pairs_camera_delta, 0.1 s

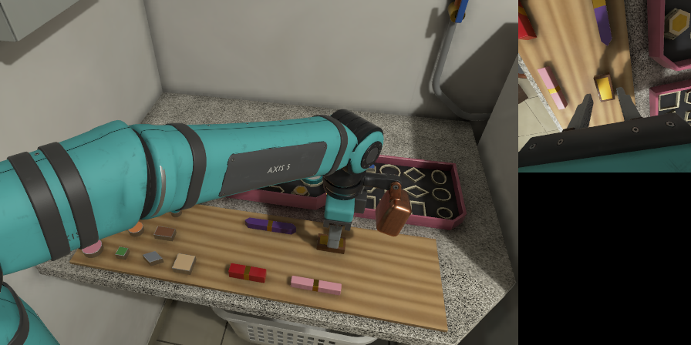R 147 116 789, 2 74 68, 21 -66 72, 44. Camera 678, -2 -74 -68

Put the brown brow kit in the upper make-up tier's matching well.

position x=-1 y=+8 z=+8 rotation rx=+0.0 ry=+0.0 rz=+0.0
